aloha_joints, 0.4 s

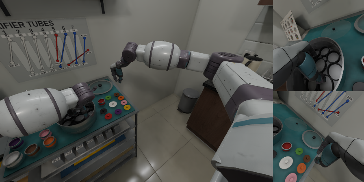R joints 102 66 -76 102 67 -59 30, 786 -372 1003, 0 1 -100, 99 15 0, 4, tips 21 41 153, 24 76 155, 8 54 93. L joints 109 17 -99 95 50 -98 119, 747 -48 882, -1 0 -100, -78 -63 0, 58, tips 22 -5 154, 22 -111 155, 9 -56 79. Torso joints 451. Base. Camera 197 -55 1420, 60 -50 -62, -64 -77 0
[1.902, 0.291, -1.731, 1.661, 0.876, -1.716, 2.083, 0.49, 0.022, -0.005, 0.154, 0.022, -0.111, 0.155, 0.009, -0.056, 0.079, 1.786, 1.151, -1.324, 1.773, 1.174, -1.037, 0.531, 0.03, 0.021, 0.041, 0.153, 0.024, 0.076, 0.155, 0.008, 0.054, 0.093, 0.451, 0.000, 0.000, 0.000]

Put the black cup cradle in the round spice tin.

[1.901, 0.290, -1.732, 1.660, 0.876, -1.714, 2.083, 0.49, 0.022, -0.004, 0.154, 0.022, -0.112, 0.155, 0.009, -0.056, 0.079, 1.785, 1.151, -1.325, 1.771, 1.174, -1.036, 0.531, 0.04, 0.021, 0.040, 0.154, 0.024, 0.076, 0.155, 0.008, 0.054, 0.093, 0.451, 0.000, 0.000, 0.000]
